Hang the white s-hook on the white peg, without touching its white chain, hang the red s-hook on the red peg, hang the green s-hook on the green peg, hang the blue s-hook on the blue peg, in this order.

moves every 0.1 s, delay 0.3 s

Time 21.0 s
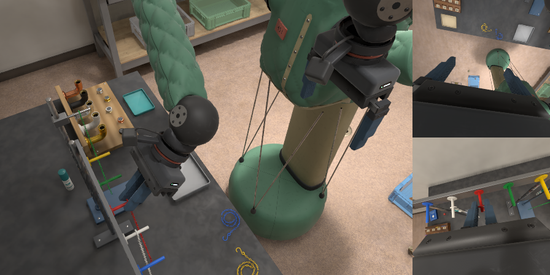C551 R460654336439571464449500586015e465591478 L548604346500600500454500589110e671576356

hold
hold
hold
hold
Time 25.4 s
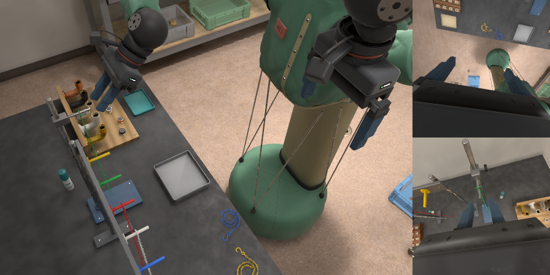C551 R434652402439571464449500586034e440583543 L548604346500600500454500589110e671576356

hold
hold
hold
hold
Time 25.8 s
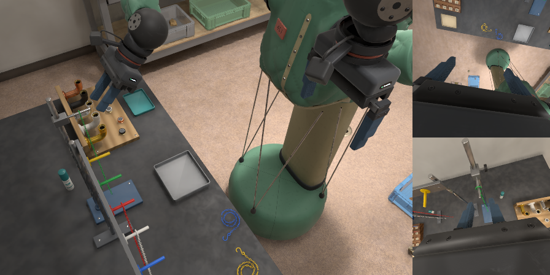C551 R434653402439571464449500586034e440583543 L548604346500600500454500589110e672576356

R497500499
R493501497
R488503494
R484503492
R483503491
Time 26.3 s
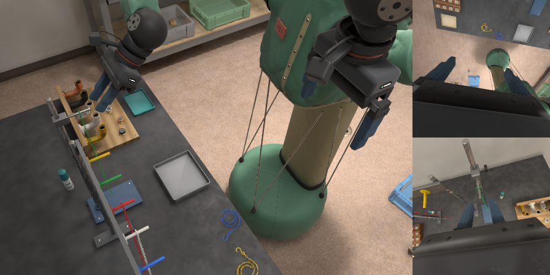C551 R433653401439571464449500586034e440583542 L548604347500600500454500589110e671576356

R484501491
R488499494
R491498496
hold
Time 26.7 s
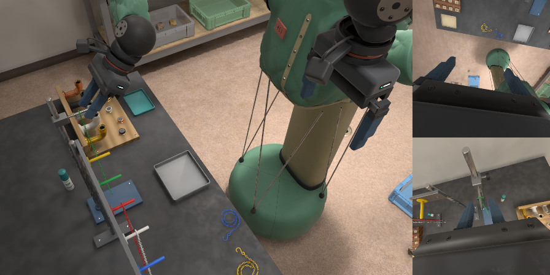C551 R426655397439571464449500586034e439585540 L548604346500600500454500589110e671576356

R499499501
hold
R500499502500500501481
hold
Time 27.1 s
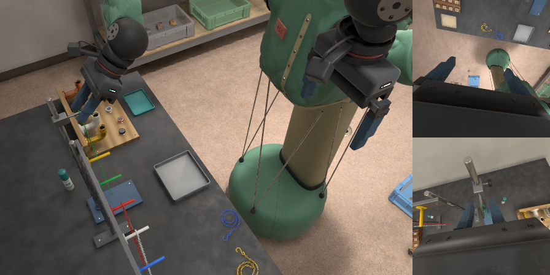C551 R423655395439571464449500586034e438587538 L548604346500600500454500589110e672576356

hold
hold
hold
hold
R501498502500500500495
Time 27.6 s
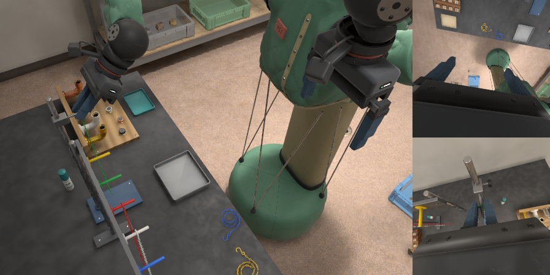C551 R423655395439570464449500586016e438587538 L548604346500600500454500589110e672576356

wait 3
R501498502
R502497503
R506497505
R510497507e502499495
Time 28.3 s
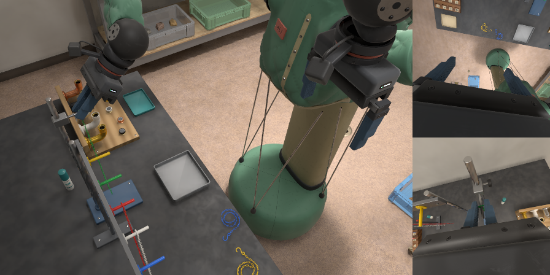C551 R423655395439570464449500586015e438587538 L548604346500600500454500589110e672576356

R514498510e502498496
R517498511e502498497
R522499511
R526500507
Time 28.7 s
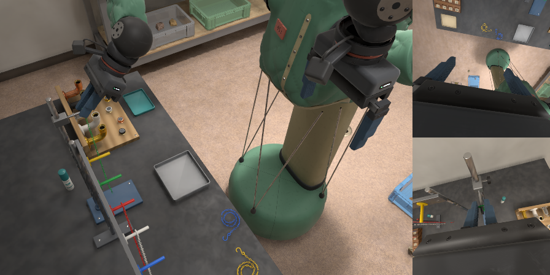C551 R426654397439570464449500586015e439586539 L548604346500600500454500589110e672576356

R532499493
R537499476
R538499461e513499445
R535498454e516501441
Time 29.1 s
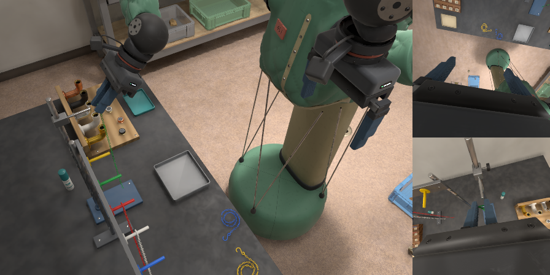C551 R435654400439570464449500586015e440583540 L548604347500600500454500589110e672576356

R532498450499500500500e518504439
R529498450
R524498452
R520498453
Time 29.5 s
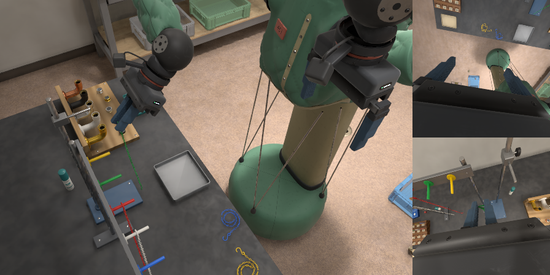C551 R450654383439570464449499586015e446581523 L548604346500600500454500589110e671576356

R513499460
R507498468
R500498479
R496498488
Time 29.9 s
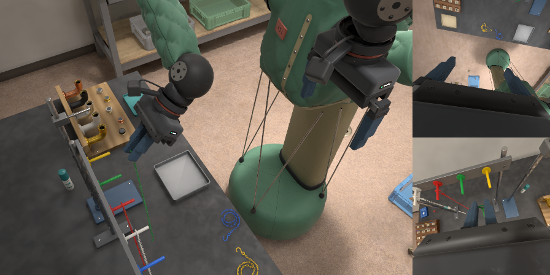C551 R459654363439571464449500586015e453583503 L548604346500600500454500589110e671576356

R495498496
hold
hold
hold
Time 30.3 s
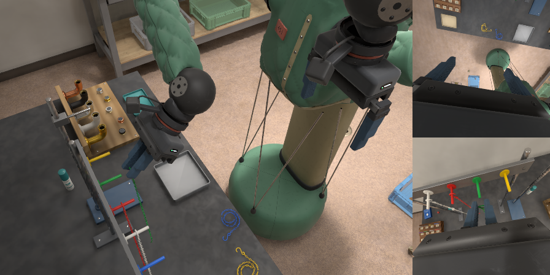C551 R459654354439570464449500586015e457586494 L548604346500600500454500589110e671576356

hold
hold
hold
hold
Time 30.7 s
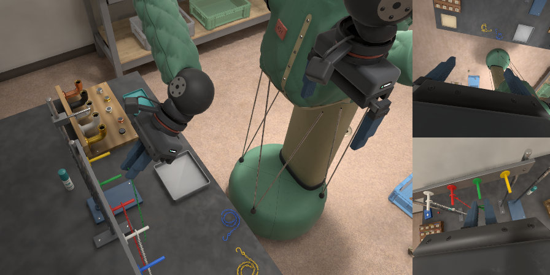C551 R458654354439570464449500586015e457586494 L548604346500600500454500589110e671576356

hold
hold
hold
hold
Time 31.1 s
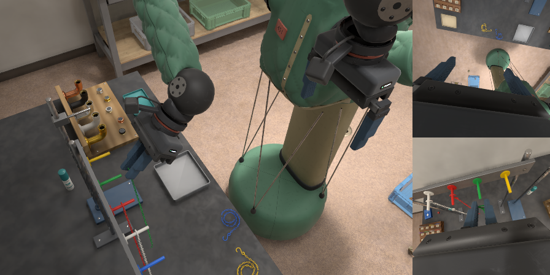C551 R458654354439570464449500586015e457586494 L548604346500600500454500589110e671576356

hold
hold
hold
hold
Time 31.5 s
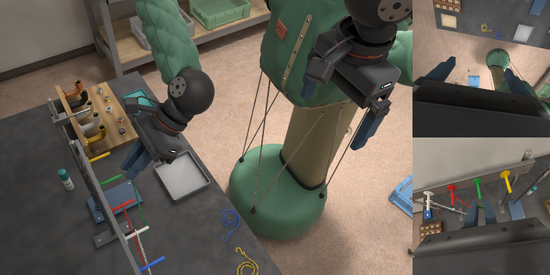C551 R458654354439570464449500586015e457586494 L548604346500600500454500589110e671576356

hold
hold
R497499500
R493499497
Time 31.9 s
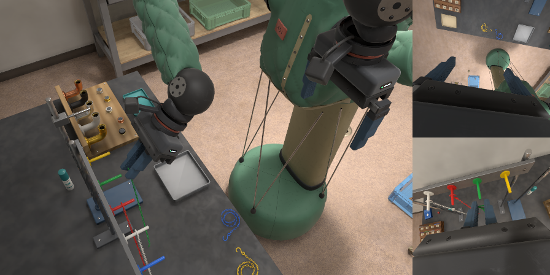C551 R458654354439570464449500586015e457586494 L548604346500600500454500589110e671576356

R490499495
R489498495
R488498495
R488498495
